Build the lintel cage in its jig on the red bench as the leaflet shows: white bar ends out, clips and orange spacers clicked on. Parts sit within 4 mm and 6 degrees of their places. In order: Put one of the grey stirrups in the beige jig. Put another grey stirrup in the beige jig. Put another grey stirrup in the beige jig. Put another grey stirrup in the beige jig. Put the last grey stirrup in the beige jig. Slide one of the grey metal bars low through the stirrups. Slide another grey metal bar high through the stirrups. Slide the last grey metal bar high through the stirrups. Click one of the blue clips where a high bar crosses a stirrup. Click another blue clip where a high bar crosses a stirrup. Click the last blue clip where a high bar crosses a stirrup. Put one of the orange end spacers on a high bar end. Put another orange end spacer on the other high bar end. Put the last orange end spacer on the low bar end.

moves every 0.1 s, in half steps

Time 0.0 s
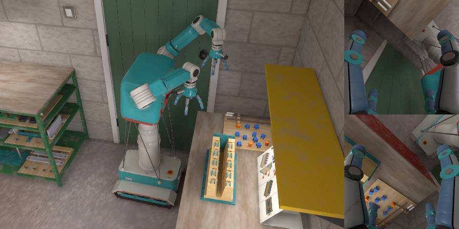C539 R523750582499600501523499597126t500427623i572500623m500572623r428500623e469704536 L565737660500600500477500403126t500573623i573500623m500427623r427500623e546698728

R497498500 L497498500t500499500i499500500m500501500r501500500
L496490499t500491500i491500500m500509500r509500500
L492476497t500488500i488500500m500512500r512500500
L489454494t500489500i489500500m500511500r511500500
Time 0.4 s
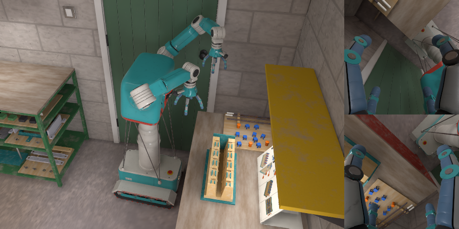C539 R523750582499600501523499597126t500427623i572500623m500572623r428500623e469704536 L564733659500600500477500403112t500563623i563500624m500437624r437500624e546698727

L489434494t500492500i489500500m500511500r511500500
L496420499t500494500i489500500m500511500r511500500
L508416506t500495500i489500500m500511500r511500500
L509428507t500495500i489500500m500511500r511500500
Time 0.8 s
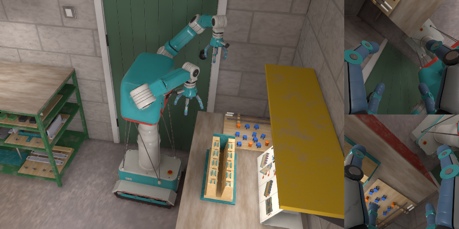C539 R523750582499600501523499597126t500427623i572500623m500572623r428500623e468704536 L565717659500600500477500403092t500555624i550500623m500450623r450500623e541694721

L504452505t500494500i489500500m500511500r511500500e479486478
L499472502t500492500i489500500m500511500r511500500e481486488
R499496502 L497488500t500491500i488500500m500512500r512500500
Lt500491500i488500500m500512500r512500500
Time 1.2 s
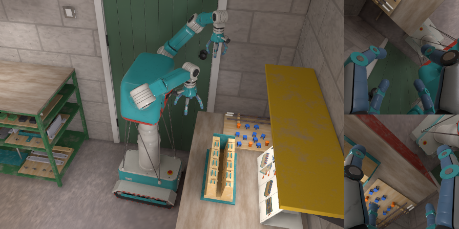C539 R523750582499600501523500597126t500427623i572500623m500572623r428500623e469703536 L565712659500600500477500403069t500545624i537500624m500463624r463500624e538692718

R500498500 Lt500491500i487500500m500513500r513500500
Lt500488500i487500500m500513500r513500500
Lt500487500i487500500m500513500r513500500
Lt500487499i493500499m500507499r507500499
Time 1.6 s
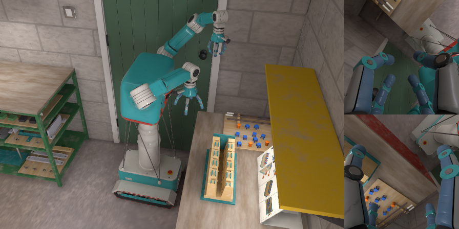C539 R523750582499600501523499597126t500427623i572500623m500572623r428500623e469703536 L565712659500600500477500403040t500531624i523500624m500477624r477500624e538692718

L497494500t500487499i493500499m500507499r507500499
Lt500496500i496500499m500504499r504500499
L497496500t500491496i482500492m500518492r518500492
Lt500497500i499500500m500501500r501500500
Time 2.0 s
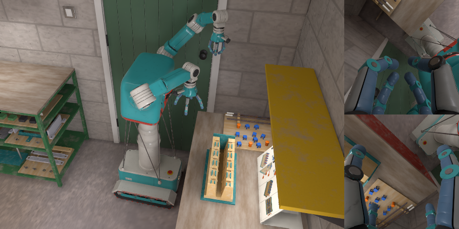C539 R523750582499600501523499597126t500427623i572500623m500572623r428500623e469703536 L565711660500600500477500403018t500520621i512500620m500488620r488500620e538692718

L499498502t500497501
Lt500499502 B499500500
Lt500494497i492500496m500508496r508500496 B493500501
Lt500499500i501500501m500499501r499500501 B481500503
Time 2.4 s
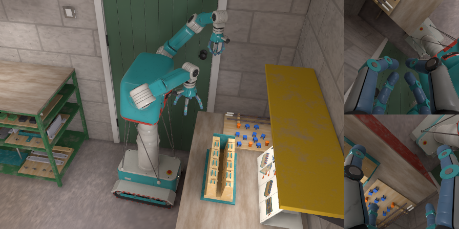C539 R522750582499600501523499597126t500427623i572500623m500572623r428500623e467704536 L563712660500600500477500403016t500516622i513500621m500487621r487500621e537692718

B468500505
B457500507
Li503500501m500497501r497500501 B448500510
B442500511
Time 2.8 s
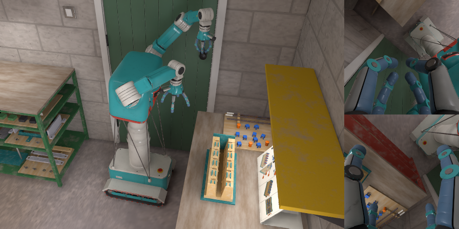C539 R502750588499600501521499598126t500427623i572500623m500572623r428500623e451704540 L542712666500600500478500402022t500518623i517500623m500483623r483500623e518692723

B441500512
B442500512
B447500511
B456501510
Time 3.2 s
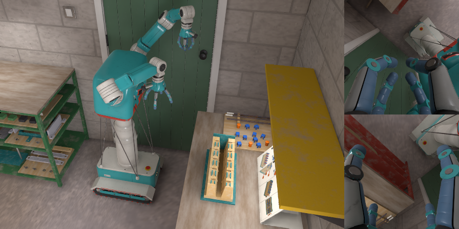C539 R480750593499600501519499598126t500427623i572500623m500572623r428500623e430703545 L518711673500600500480500402022t500518623i518500623m500482623r482500623e492692730

B467501510
B480501510
hold
hold
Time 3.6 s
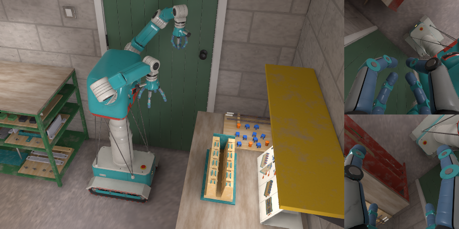C539 R474750596499600501518499598126t500427623i572500623m500572623r428500623e422703547 L512711676500600500482500402022t500518623i518500623m500482623r482500623e482692733

hold
hold
hold
hold
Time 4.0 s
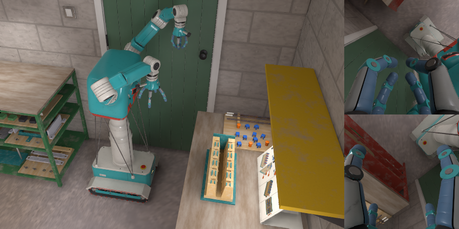C539 R474750596499600501517499599126t500427623i572500623m500572623r428500623e423703547 L511711676500600500482500402022t500518623i518500623m500482623r482500623e482692733

hold
hold
hold
B500500499
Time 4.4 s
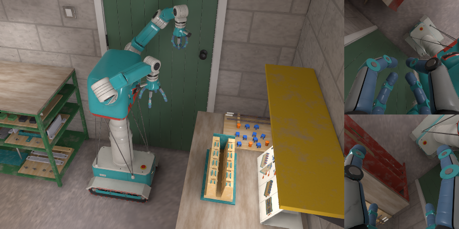C539 R475750596499600501517499599126t500427623i572500623m500572623r428500623e423703547 L512711676500600500482500402022t500518623i518500623m500482623r482500623e482692733

B500500493
B501500483
B502500470
R496498499 B503499459
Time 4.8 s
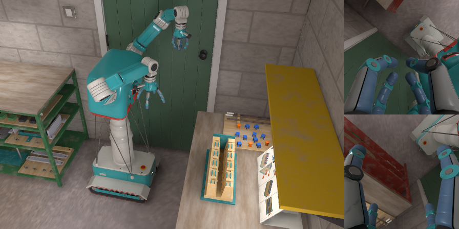C539 R470750593499600501523499597126t500427623i572500623m500572623r428500623e418703547 L512711671500600500477500403022t500518623i518500623m500482623r482500623e485692730

L498498499 B503498452
B504496445
L498498499 B505495440
R498498499 B505493436
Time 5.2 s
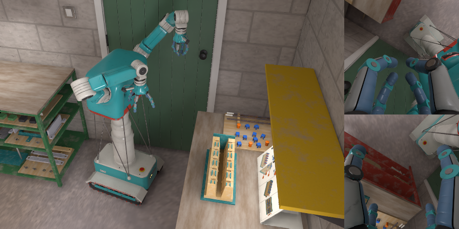C539 R457750584499600501540499592126t500427623i572500623m500572623r428500623e399704548 L512712654500600500460500408022t500518623i518500623m500482623r482500623e495692718

B505491431
L498498499 B506488431
B507486431
B507483432
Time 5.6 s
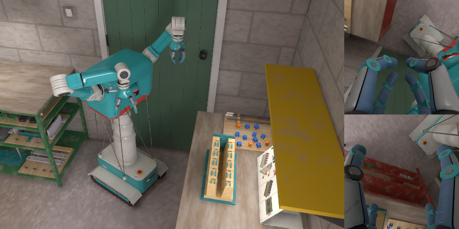C539 R437750577500600501560499580126t500427623i572500623m500572623r428500623e372704555 L507712631500600500439500421022t500518623i518500623m500482623r482500623e506692697

R498498499 B507481434
L499496502 B508478433
B509476437
B509474446
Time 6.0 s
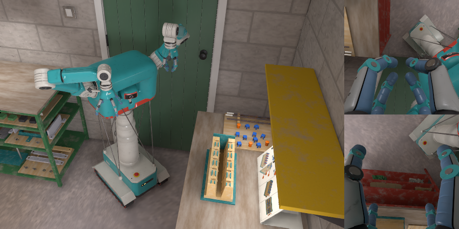C539 R416750573500600501578499563126t500427623i572500623m500572623r428500623e347704569 L497712609500600500422500438022t500518623i518500623m500482623r482500623e511692674

B508472456
B508469465
B507467473
R501498498 L500498500 B505466480
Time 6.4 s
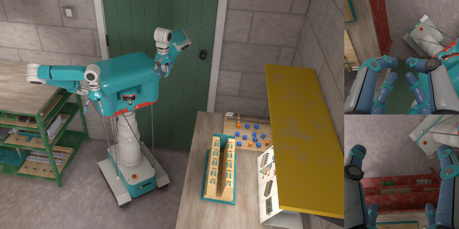C539 R403750573500600501587499550126t500427623i572500623m500572623r428500623e333704581 L489712595500600500413500451022t500518623i518500623m500482623r482500623e513692656

B503465488
B502464493
R499496504 B501463495
hold
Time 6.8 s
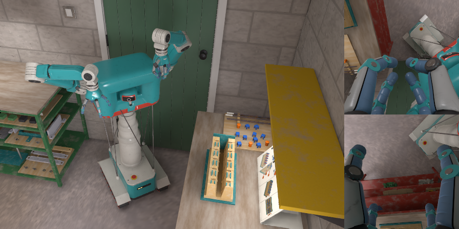C539 R401750573500600501588499547126t500427623i572500623m500572623r428500623e331704584 L487711593500600500412500453022t500518623i518500623m500482623r482500623e513692652

L500498503
hold
R499498502
hold
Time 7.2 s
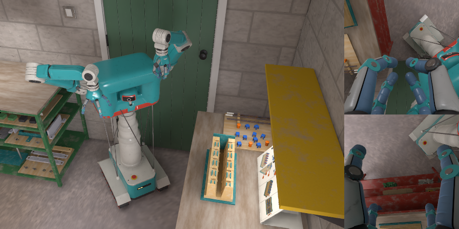C539 R402750573500600501588499548126t500427623i572500623m500572623r428500623e331704583 L488712594500600500412500453022t500518623i518500623m500482623r482500623e514692652

hold
hold
hold
hold
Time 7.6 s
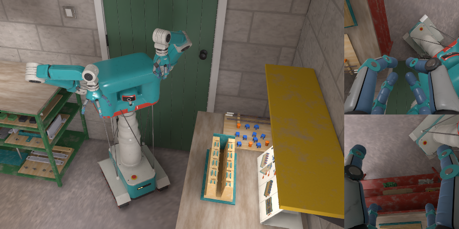C539 R402750573500600501588499548126t500427623i572500623m500572623r428500623e331704583 L488712594500600500412500453022t500518623i518500623m500482623r482500623e514692652

B503500499
B513500494
B525499482
B538499480
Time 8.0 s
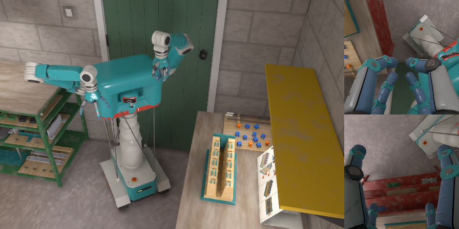C539 R400750567500600501590499543126t500427623i572500623m500572623r428500623e330704582 L487711584500600500410500457022t500518623i518500623m500482623r482500623e516692643

B548500495
B555500490
B559500485
B558499485
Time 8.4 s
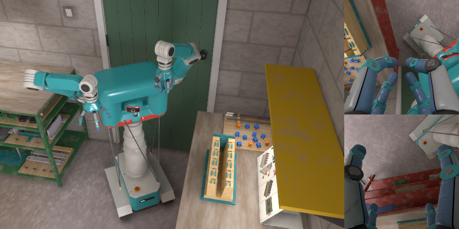C539 R405750546500600501593499537126t500427623i572500623m500572623r428500623e335704567 L492712557500600500407500463022t500518623i518500623m500482623r482500623e524692616

B555499487
B549498492
B541498497
B528497505
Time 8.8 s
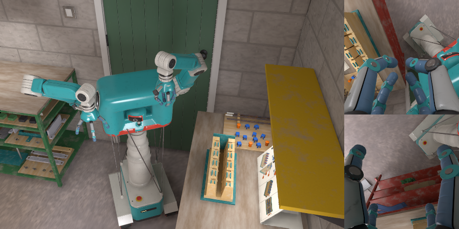C539 R405750530500600501595499530126t500427623i572500623m500572623r428500623e338704555 L494712534500600500405500470022t500518623i518500623m500482623r482500623e530692589

B514497513
hold
hold
hold
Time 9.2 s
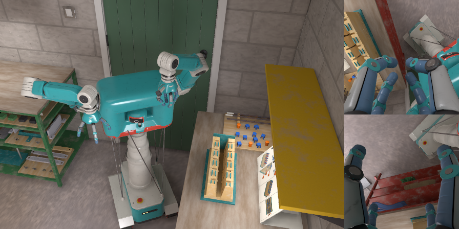C539 R408750527500600501594499533126t500427623i572500623m500572623r428500623e340704549 L496711533500600500405500468022t500518623i518500623m500482623r482500623e532692587

hold
hold
hold
hold
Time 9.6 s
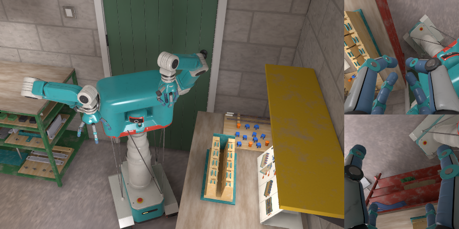C539 R408750527500600501594499533126t500427623i572500623m500572623r428500623e340704549 L496712534500600500405500468022t500518623i518500623m500482623r482500623e531692587

hold
L512498507497496500500 B500500500
L526498515497492500500
L552500525494484501500
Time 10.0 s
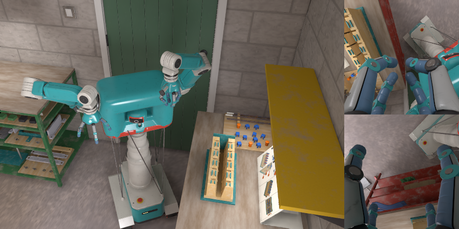C539 R408750527500600501594499533126t500427623i572500623m500572623r428500623e340704548 L501712535500600498407499463022t500518623i518500623m500482623r482500623e535692589

L572500538492476501500
L588500546489472501500
L597502548487468500500
L599504549488468499500e577508577
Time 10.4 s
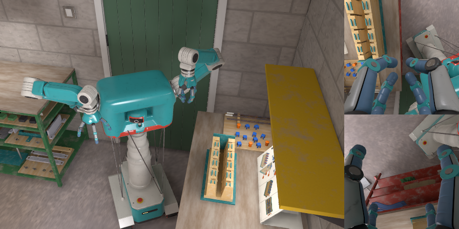C539 R408750527500600501594499533126t500427623i572500623m500572623r428500623e340704549 L521713545501599489418495444022t500518623i518500623m500482623r482500623e554692602

L596504549488468499500e568514578
L595508551488468499500e565524576
L595516551490468497500e559530574
L593522549489470494500e555534573
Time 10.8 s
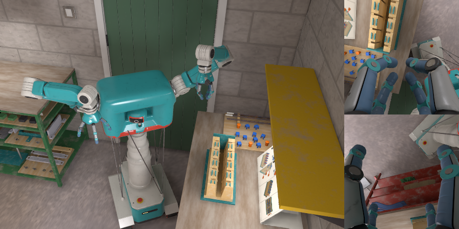C539 R408750527500600501594499533126t500427623i572500623m500572623r428500623e340704549 L542716555506598481434490426022t500518623i518500623m500482623r482500623e568697620

L590528550489470494500e552540570
L589534551489470491500e547546570
L586540552490470490500
L582544551490470490500
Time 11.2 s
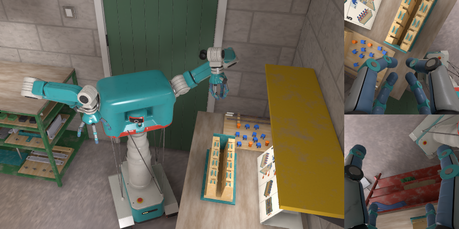C539 R408750527500600501594499533126t500427623i572500623m500572623r428500623e340704549 L562725566517595475452486414022t500518623i518500623m500482623r482500623e579707635

L582548551491470488500
L582552548493472489500
L582552548493472489500
L583552546493472489500
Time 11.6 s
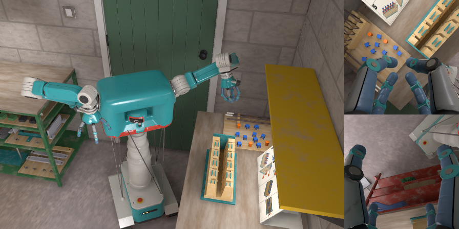C539 R408750527500600501594499533126t500427623i572500623m500572623r428500623e340704549 L581737577530592475470484406022t500518623i518500623m500482623r482500623e585721649

L583550544492472491500
L585550541491470493500
L586550539491470493500
L587550537492472494500e498556542
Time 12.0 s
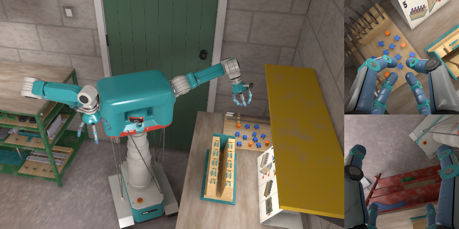C539 R408750527500600501594499533126t500427623i572500623m500572623r428500623e340704549 L601748586541588476491478403022t500518623i518500623m500482623r482500623e586734660

L587550537491472495500e495552539
L587550535491472495500e493544535
L588550533491472495500e491534531
L588548533491472495500e492528524
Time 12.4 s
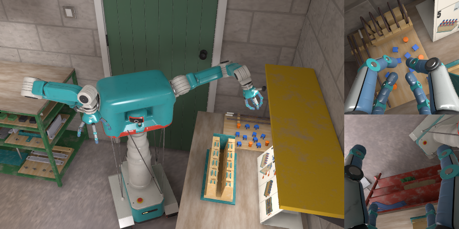C539 R408750527500600501594499533126t500427623i572500623m500572623r428500623e340704549 L621760593548585480511471405022t500518623i518500623m500482623r482500623e585744668

L590550534491470495500
L590550534491472495500
L588548533489472494500
L590548534488470496500e498512506
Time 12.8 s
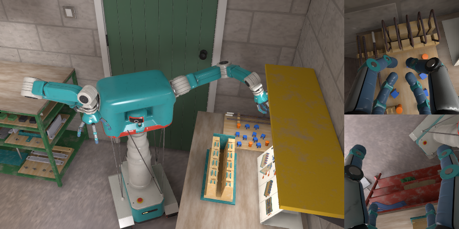C539 R408750527500600501594499533126t500427623i572500623m500572623r428500623e340704549 L641772600554583485531464412022t500518623i518500623m500482623r482500623e583747672

L588550533490472497500e502508497
L578550523492478497500e505496491
L567550514495484496500e505484486
L545538504e504478488
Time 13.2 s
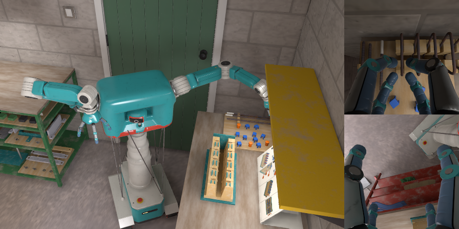C539 R408750527500600501594499533126t500427623i572500623m500572623r428500623e340704549 L658783605558581490543459420022t500518623i518500623m500482623r482500623e584746670

L524526501498498499500e503480490
L508510499e501488496
Le500494497
L500496500
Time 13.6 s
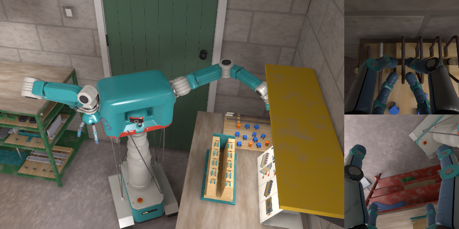C539 R408750527500600501594499533126t500427623i572500623m500572623r428500623e340704549 L660786605558581489543458420022t500518623i518500623m500482623r482500623e585743668

hold
hold
L500502500
L502508497
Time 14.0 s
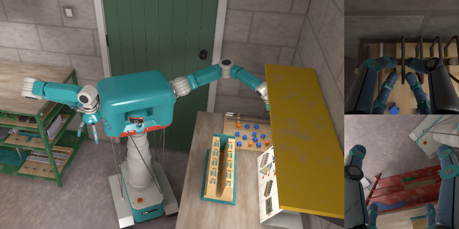C539 R408750527500600501594499533126t500427623i572500623m500572623r428500623e340704549 L660786605558581489543458420022t500518623i518500623m500482623r482500623e585743668

L511518496e505484486
L516524495t500496500i495500500m500505500r505500500e506480482
L516524495t500495500e506480479
L514522498t500495500i494500500m500506500r506500500
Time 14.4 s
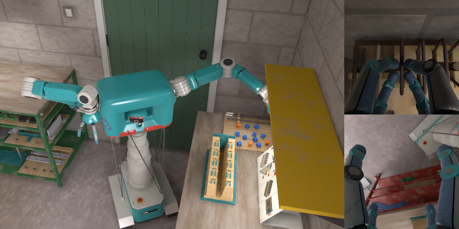C539 R408750527500600501594499533126t500427623i572500623m500572623r428500623e340704549 L663792603558581489543458420015t500514623i514500624m500486624r486500624e586739664

L508510499t500495500i494500500m500506500r506500500
Lt500495500i494500500m500506500r506500500
Lt500500499i499500500m500506500r506500500
Lt500501499m500506499r506500499
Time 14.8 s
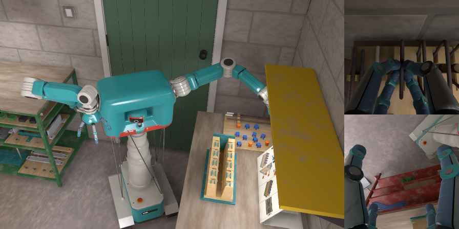C539 R408750527500600501594499533126t500427623i572500623m500572623r428500623e340704549 L664793603558581489543458420007t500512623i512500625m500492624r492500624e586738663

Lt500497499i495500498m500503499r503500499
Lt500493498i489500495m500506496r506500496
Lt500492497
Lt500494497r506500496
Lt500495498i492500497m500504498r504500498
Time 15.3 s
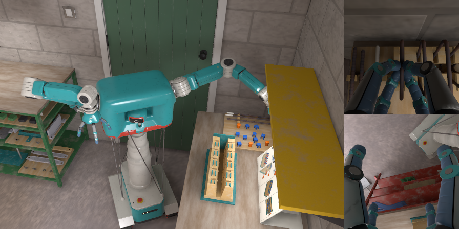C539 R408750527500600501594499533126t500427623i572500623m500572623r428500623e340704549 L664793603558581489543458420004t500511623i510500624m500494623r493500623e586738663

Lt500496498m500503498r503501498
Lr503501498
L499494502i492501496r503501498
L496490502i492501496r504501498
L494478501
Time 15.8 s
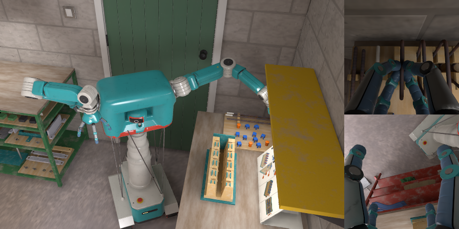C539 R408750527500600501594499533126t500427623i572500623m500572623r428500623e340704549 L664791603558581489543458420005t500511623i510500624m500493623r493500623e586739664

L492466501
L488456503
L482450504
L476450502501500498500
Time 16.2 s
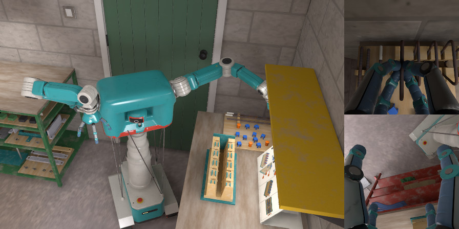C539 R408750527500600501594499533126t500427623i572500623m500572623r428500623e340704549 L660782604558581489543458420005t500511623i510500624m500493623r493500623e585739666

L468456498501500496500
L456466491499498489500t500494497i491501495r504501497
L445476486498500480500i491501495m501504498r505501497
L433484479499500484500i491501495r504501498
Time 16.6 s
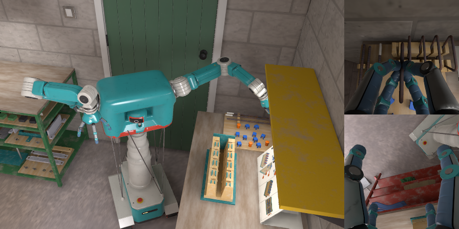C539 R408750527500600501594500533126t500427623i572500623m500572623r428500623e340704549 L650776601566574488539453420004t500511623i510500624m500494622r494500622e583741671

L425486472501498493500i490501495m501504498r504501498
L417482463503500502500i490501495r504501498
L412478460504500511500i491501495m500506497r504501498
L412474457505500514500i491502495m500505497r503502498
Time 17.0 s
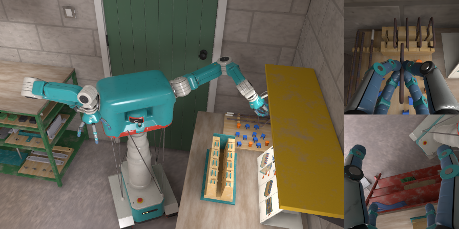C539 R408750527500600501594500533126t500427623i572500623m500572623r428500623e340704549 L631772593564576491540456420003t500511623i510500624m500494622r494500622e583739670

L410470456506500512500i491501495r503501498
L409468455504500511500i491502495r503502498
L410470456503498512500i491502496r506500498
L412470457505498514500i491502496
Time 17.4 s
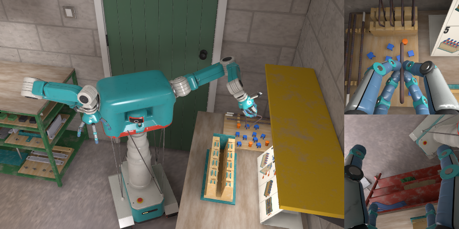C539 R408750527500600501594500533126t500427623i572500623m500572623r428500623e340704549 L611766583557582493544463419003t500511623i510500624m500494622r494500622e586734660

L410470456505500514500i491502496
L411474451503500512500i491502496r505500497
L415476449504500511500i491502495e500456429
L418482446501500506500i491502495e492450425
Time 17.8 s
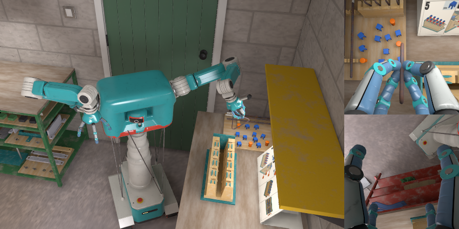C539 R408750527500600501594500533126t500427623i572500623m500572623r428500623e340704549 L592761572550586496547469418004t500511623i510500624m500494622r494500623e588726645

L422486444496500499500i491502495
L429500445493500492500i491502496
L442508447491500488500i491502495
L456514456490500490500i491502495
